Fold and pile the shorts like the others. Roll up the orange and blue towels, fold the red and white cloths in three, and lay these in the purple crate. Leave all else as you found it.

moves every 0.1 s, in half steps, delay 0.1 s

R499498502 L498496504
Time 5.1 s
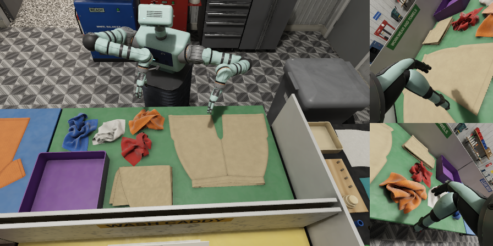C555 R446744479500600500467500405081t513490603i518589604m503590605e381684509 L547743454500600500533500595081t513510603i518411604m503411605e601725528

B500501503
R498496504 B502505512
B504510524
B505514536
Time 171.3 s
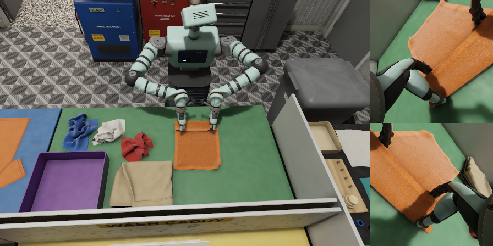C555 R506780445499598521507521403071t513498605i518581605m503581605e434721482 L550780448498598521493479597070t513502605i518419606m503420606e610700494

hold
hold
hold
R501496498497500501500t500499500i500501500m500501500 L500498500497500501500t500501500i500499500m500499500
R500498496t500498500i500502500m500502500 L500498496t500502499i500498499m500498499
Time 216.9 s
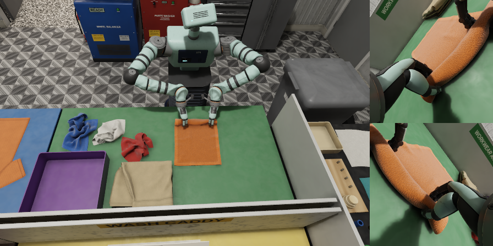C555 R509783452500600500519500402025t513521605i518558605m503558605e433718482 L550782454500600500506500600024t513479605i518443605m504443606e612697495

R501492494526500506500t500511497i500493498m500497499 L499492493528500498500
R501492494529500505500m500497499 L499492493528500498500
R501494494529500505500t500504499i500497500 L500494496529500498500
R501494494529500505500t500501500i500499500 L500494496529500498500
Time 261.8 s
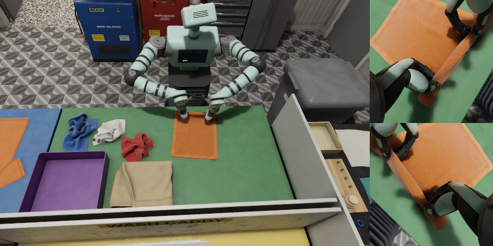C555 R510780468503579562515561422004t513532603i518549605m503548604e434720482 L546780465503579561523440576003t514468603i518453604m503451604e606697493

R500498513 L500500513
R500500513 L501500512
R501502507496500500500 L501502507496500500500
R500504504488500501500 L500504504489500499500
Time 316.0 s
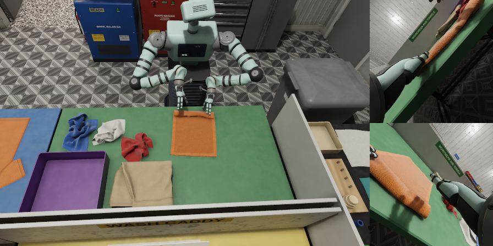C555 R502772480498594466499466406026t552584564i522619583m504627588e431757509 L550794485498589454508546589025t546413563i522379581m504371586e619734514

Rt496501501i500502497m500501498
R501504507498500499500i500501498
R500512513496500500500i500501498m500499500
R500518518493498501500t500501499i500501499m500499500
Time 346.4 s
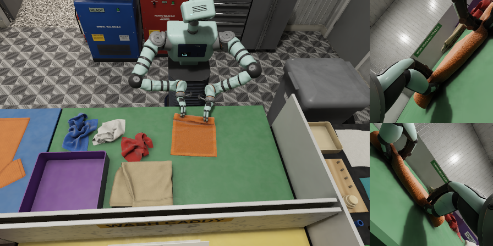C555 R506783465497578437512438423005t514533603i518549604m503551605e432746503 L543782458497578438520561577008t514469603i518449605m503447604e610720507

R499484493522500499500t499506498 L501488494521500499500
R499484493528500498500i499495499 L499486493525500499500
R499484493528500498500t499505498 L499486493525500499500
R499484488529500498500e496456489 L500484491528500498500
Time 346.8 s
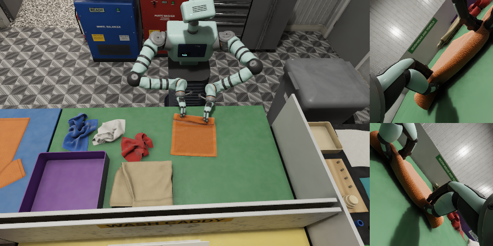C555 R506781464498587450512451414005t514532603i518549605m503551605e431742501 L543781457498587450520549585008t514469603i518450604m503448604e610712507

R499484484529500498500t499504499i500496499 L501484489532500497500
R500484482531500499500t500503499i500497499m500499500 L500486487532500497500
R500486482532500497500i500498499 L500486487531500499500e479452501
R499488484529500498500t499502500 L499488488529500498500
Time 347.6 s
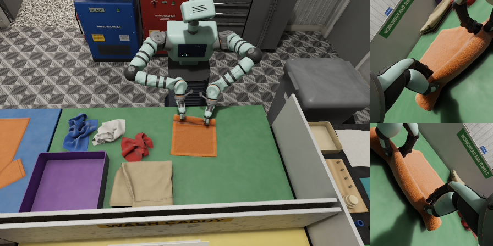C555 R506778458500600493511493401006t513531604i517549605m503550605e430727499 L543778452500600493521507598008t513470603i518450604m503448604e603694508

R500494487527500499500 L501494489527498499500
R500494487528500498500t499500500m500501500 L500496491528498498500
R500496487529500498500 L501496489529500498500
R498498486529500498500 L499498488529500498500
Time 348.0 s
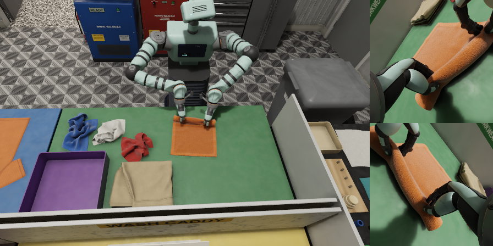C555 R506777455501599515511515402007t513530604i517549605m503550605e432724498 L543777450501599514520486597008t513470603i518451604m503448604e597690507

R500500487529500498500i501500500 L500500491529500498500
R500498487529500498500 L499500493531500499500
R500498487529500498500 L500500491531500499500
R501500489528500498500i499500500 L499500493528500498500
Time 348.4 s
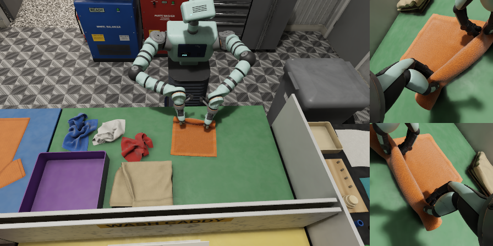C555 R506777453502593537511537408007t512530604i518549605m503551605e436724496 L543778448502593537520463591008t513470603i518451604m503448604e594697504

R500500491523500498500 L498502495525500499500
R497500492522500499500 L498502495523500498500
R499502493522500499500 L501500494523500498500
R500502491522500499500 L501502494522500499500
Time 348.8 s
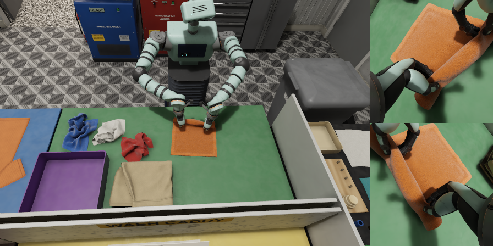C555 R505778451502584555512554417008t512530604i517549605m503551605e442724494 L543778446503584554519446582008t513470603i518451604m503448604e587705501

R500502491522500499500 L500502496522500499500e440566492
R500500496513500500500 L500500500513500500500
L502500505504500500500
hold
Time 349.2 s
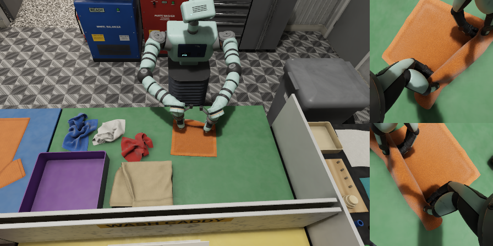C555 R506779449503576565512564425008t512530604i517549605m503551605e450725493 L543779445503576565519436574008t513470603i518451604m503448604e578715500

hold
hold
Rt501500500 L501496503
R500498504 L502496505
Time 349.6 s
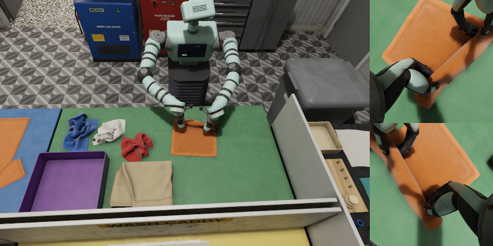C555 R506779449503576565512564424008t512530604i517549605m503551605e450725493 L543779445503576565519436574008t513470603i518451604m503448604e578715500

R501496507 L502496510 B502500499
R503496512 L505496513 B504500499
R505498513 L506498516 B506500498
R506498516 L506498520 B508500497
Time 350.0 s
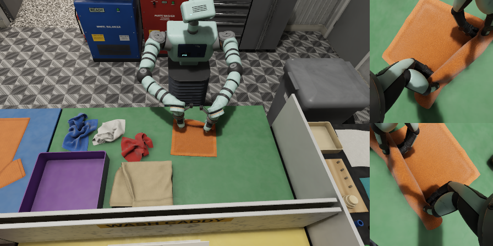C555 R506779450503576565512564424008t513530604i517549605m503551605e449725492 L543779445503576565519436574008t513470603i518451604m503448604e580714499

R504496520500498500500 L507496523500498500500 B510500497
R506496525 L507496528 B512500497
R509496528 L510498531500498500500 B513499496
R509498528502498501500 L509498533 B514499495
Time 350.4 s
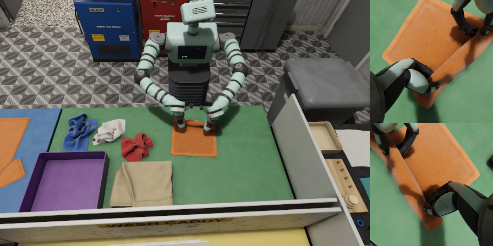C555 R506779449503576565512564424008t513530604i517549605m503551605e446725489 L543779445503576565519436574008t513470603i518451604m503448604e586711495

R506498529 L509496533502498501500 B514500495
R507496532500498500500 L511496534 B515500495
R511496534 L512496536500498500500 B516500495
R510496531501498498500 L510496536501496498500 B516499495
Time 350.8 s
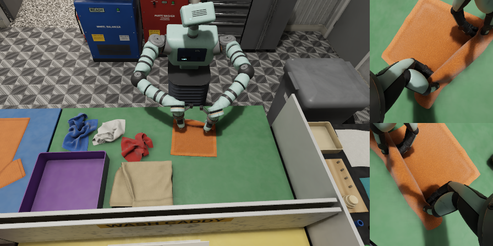C555 R506779449503576565512564424008t513530604i517549605m503551605e442725484 L543779445503576565520436574008t513470603i518451604m503448604e592707489

R508496530 L509498533 B515499495
R508496530500498500500 L507496532 B515500495
R508496530 L509494533500498500500e516484508 B514500495
R508496526500498500500 L511496529 B513500496
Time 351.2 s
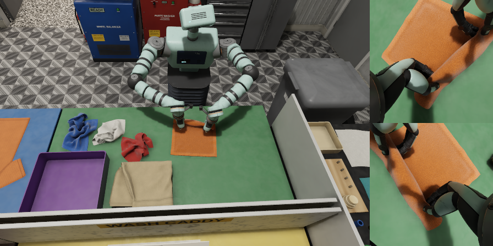C555 R506779449503576565512564424008t513530604i517549605m503551605e438724479 L543779445504576565519436574008t513470603i518451604m503448604e597704483

R506498525 L508498526 B511500496
R506498520502498501500 L505496522 B510500497
R505496518 L504496520 B508499497
R504496515 L504496515502498501500 B506499498
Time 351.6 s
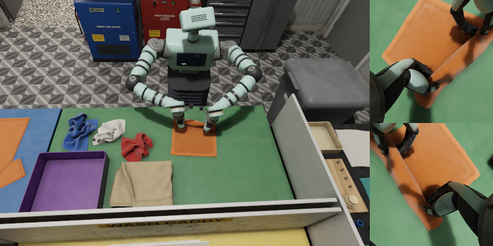C555 R506779449503576565512564424008t513530604i517549605m503551605e436724475 L543779445504576565519436574008t513470603i518451604m503448604e599700479

L501496512 B504500499
R501496507 L501496507
hold
hold
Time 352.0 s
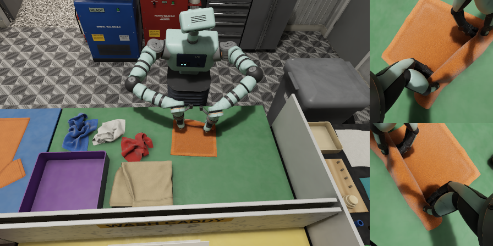C555 R506779449503576565512565425008t513530604i517549605m503551605e435724474 L543779445503576565519435574008t513470603i518451604m503448604e600700477

hold
hold
hold
R498500495 L500500500
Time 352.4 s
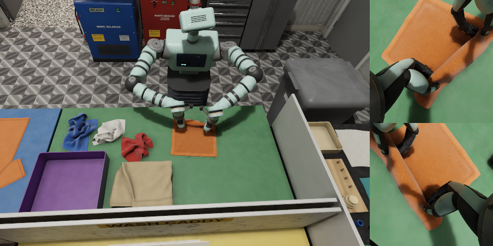C555 R506779449503576565512565425008t513530604i517549605m503551605e435724474 L543779445503575566519435574008t513470603i518451604m503448604e600700477

R499502488 L501502498498500499500
R498502486498500499500 L500502496
R499502484 L500502496
R499502484 L500502496
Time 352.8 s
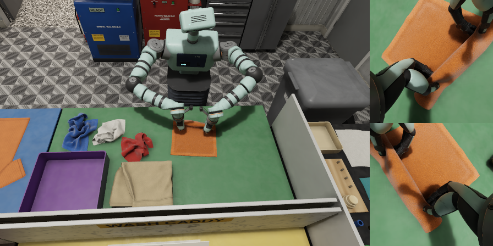C555 R505780446503576565512564424008t513530604i517549605m503551605e436725474 L543780444503576565519436574008t513470603i518451604m503448604e599701477

R498502486498500499500 L500502496497500501500
R499500493487500500500t500499500i500501500 L501500498487500500500t500495499i499503499
R501496498475500501500t500497500i500502500m500501500 L500498500478500501500t500496499
R500496500475500501500t500494500i500505500m500504500 L499494502475500501500t500498500i500501500m500500501
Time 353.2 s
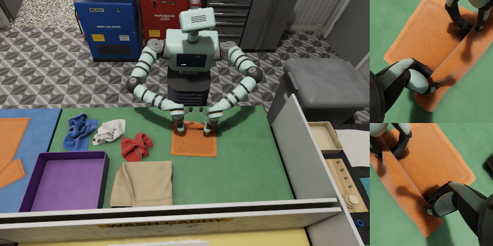C555 R505781443503580560512559420009t513529604i517550605m503551605e437725474 L543781443503580560519441578008t513470603i518451604m503448604e600701477

R498498499478500501500t500496500i500503500m500502500 L500496500477500502500t500503501i500497501m500498501
R500498500478500501500t500496500i500504500m500503500 L500498500477500502500t500507501i500495501m500497501
R499496502477500502500t500497500m500503500 L500498500478500501500
R499494502477500502500i500503500 L499496502478500501500t500507500i500496500m500497500
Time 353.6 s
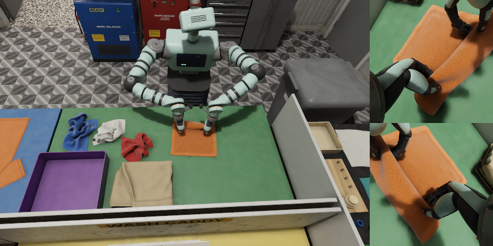C555 R505781442503589545512544411018t513524604i517554605m503554605e433725475 L543781442502589545520456588016t513474604i518446605m503445605e603697479

R501494503478500501500t500497500i500503500m500503500 L501494503478500501500t500503500m500498500
R501496503473500501500t500497500i500503500m500503500 L501494503472500502500t500503500i500496500m500497500
R499496502468500503500t500497500i500503500 L501496503468500503500
R499496502468500503500t500496500i500504500m500504500 L499498502469500501500t500504500i500496500m500496500
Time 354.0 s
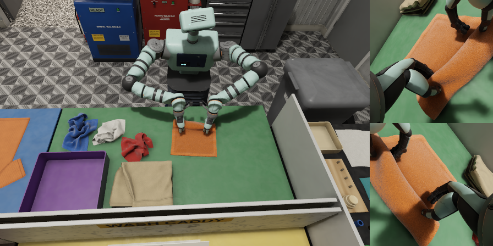C555 R505781441502597526511526404024t513521604i517558605m503558605e431725476 L543781441501596526520474594024t513479604i518442605m503442605e605694480

R499498502473500501500 L499498502473500501500
R499498502484500501500 L499496502484500501500e498502499
hold
L499498502
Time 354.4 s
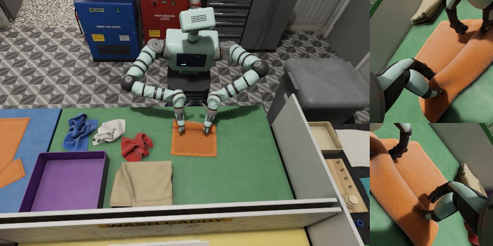C555 R505781441501600510511510401031t513518604i517561605m503561605e429726476 L543781441500599511520490597030t512482604i518439605m503439605e606694481

hold
Rt500501500i500499500m500499500 L501496503496500500500t500499500i500501500m500501500
R500494504491500500500t500504500i500498500 L502494505485500499500
R501492507482500500500t500501500 L501494507473500501500
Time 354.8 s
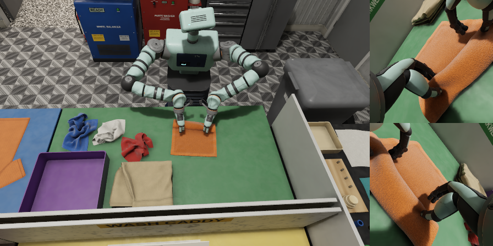C555 R505781441500600509511509401030t513518604i517561605m503561605e429726476 L543781441501600508520492598030t512482604i518439605m503439605e606694481

R501494507478500501500t500503500i500498500 L500492509468500503500
R501494507478500501500t500506499i500496499m500498500 L500492509466500502500
R500494509477500502500t500500501i500499500m500501500 L500494509466500502500
R500494509475500501500t500503500i500497500m500499500 L498494508466500502500
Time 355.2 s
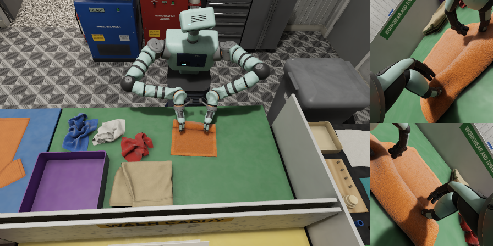C555 R505780441500600493511493401023t513523604i517558605m503560605e429727477 L543779441500599484520516597029t512481604i518440605m503440605e609698481

R501494507475500501500t500498501i500501501m500498501 L499494506466500502500e499534493
R499494506475500501500t500499500i501500500m500498500 L500494509468500503500t500498500i500502500m500502500
R499496506484500501500m500498500 L500496509477500502500
R502498505493500501500t500500499i500499500m500498500 L500498509488500501500t501493499i500504499m500503499
